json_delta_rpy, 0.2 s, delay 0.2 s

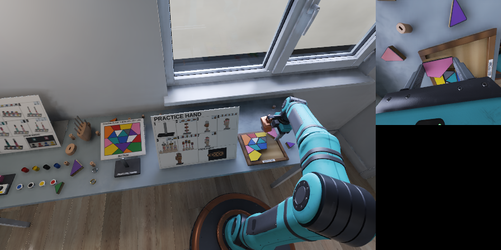R 400 -393 58, 0 0 -100, -93 37 0, 70. Camera 140 298 898, 51 -26 -82, -45 -89 1

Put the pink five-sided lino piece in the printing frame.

{"arm": {"grip": 0.61}}
